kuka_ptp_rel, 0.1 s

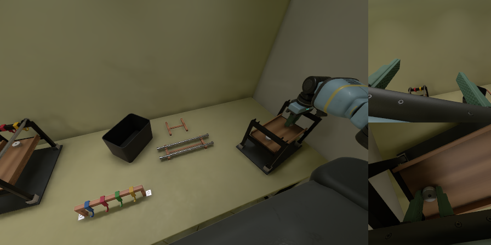R joints 85 66 -70 43 85 -81 -27, 464 -694 137, 1 0 -100, -5 100 0, 25. L joints 92 112 -34 137 -108 36 27, 405 402 619, 99 -12 -7, -14 -92 -37, 110. Torso joints 458. Base. Head -20 44. Camera 159 -28 638, 68 -25 -70, -34 -94 0

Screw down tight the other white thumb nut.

R: PTP_REL {A1 0.73, A2 0.00, A3 -1.28, A4 -0.12, A5 0.56, A6 0.22, A7 12.01}
R: GRIP(0.1)
L: PTP_REL {A1 0.01, A2 -0.01, A3 0.11, A4 -0.03, A5 0.09, A6 0.04, A7 -0.05}
